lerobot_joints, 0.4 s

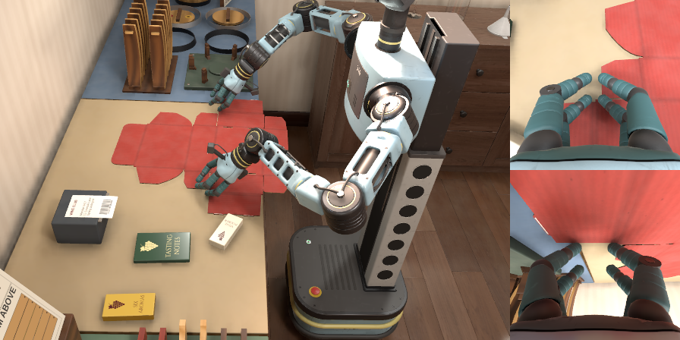R joints 66 64 -81 122 42 -69 -21, 518 -232 845, 58 -2 -82, 5 100 1, 35, tips 19 -26 131, 19 25 131, -19 25 131, -19 -25 131. L joints 57 59 -74 121 31 -67 157, 537 196 847, 68 -4 -73, -5 -100 0, 8, tips 19 12 131, 19 -12 131, -19 -12 131, -19 13 131. Torso joints 628. Base. Camera 468 1218 1803, -5 -75 -66, -100 2 5
{"right_j1.pos": 65.6, "right_j2.pos": 63.7, "right_j3.pos": -80.6, "right_j4.pos": 122.0, "right_j5.pos": 41.6, "right_j6.pos": -69.0, "right_j7.pos": -21.5, "right_grip.pos": 31, "right_thumb_x.pos": 19.1, "right_thumb_y.pos": -25.8, "right_thumb_z.pos": 131.3, "right_index_x.pos": 18.6, "right_index_y.pos": 25.1, "right_index_z.pos": 131.3, "right_middle_x.pos": -18.6, "right_middle_y.pos": 25.2, "right_middle_z.pos": 130.8, "right_ring_x.pos": -18.6, "right_ring_y.pos": -25.2, "right_ring_z.pos": 130.8, "left_j1.pos": 57.2, "left_j2.pos": 58.6, "left_j3.pos": -74.3, "left_j4.pos": 121.1, "left_j5.pos": 30.7, "left_j6.pos": -66.7, "left_j7.pos": 156.6, "left_grip.pos": 7, "left_thumb_x.pos": 18.6, "left_thumb_y.pos": 11.8, "left_thumb_z.pos": 130.9, "left_index_x.pos": 18.6, "left_index_y.pos": -12.0, "left_index_z.pos": 130.8, "left_middle_x.pos": -18.6, "left_middle_y.pos": -12.2, "left_middle_z.pos": 130.8, "left_ring_x.pos": -18.6, "left_ring_y.pos": 12.7, "left_ring_z.pos": 131.3, "t1.pos": 628.0, "forward.pos": 0.0, "left.pos": 0.0, "turn_left.pos": 0.0}

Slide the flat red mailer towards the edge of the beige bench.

{"right_j1.pos": 64.3, "right_j2.pos": 66.9, "right_j3.pos": -81.0, "right_j4.pos": 129.1, "right_j5.pos": 39.8, "right_j6.pos": -71.5, "right_j7.pos": -17.9, "right_grip.pos": 32, "right_thumb_x.pos": 19.1, "right_thumb_y.pos": -26.2, "right_thumb_z.pos": 130.4, "right_index_x.pos": 18.6, "right_index_y.pos": 25.9, "right_index_z.pos": 131.5, "right_middle_x.pos": -18.6, "right_middle_y.pos": 25.9, "right_middle_z.pos": 131.5, "right_ring_x.pos": -18.6, "right_ring_y.pos": -25.9, "right_ring_z.pos": 131.5, "left_j1.pos": 56.0, "left_j2.pos": 62.9, "left_j3.pos": -75.0, "left_j4.pos": 127.6, "left_j5.pos": 29.7, "left_j6.pos": -67.9, "left_j7.pos": 158.5, "left_grip.pos": 7, "left_thumb_x.pos": 18.6, "left_thumb_y.pos": 11.7, "left_thumb_z.pos": 130.9, "left_index_x.pos": 18.6, "left_index_y.pos": -11.4, "left_index_z.pos": 130.2, "left_middle_x.pos": -18.6, "left_middle_y.pos": -12.0, "left_middle_z.pos": 131.3, "left_ring_x.pos": -18.6, "left_ring_y.pos": 14.5, "left_ring_z.pos": 131.8, "t1.pos": 627.6, "forward.pos": 0.1, "left.pos": -0.1, "turn_left.pos": 0.0}
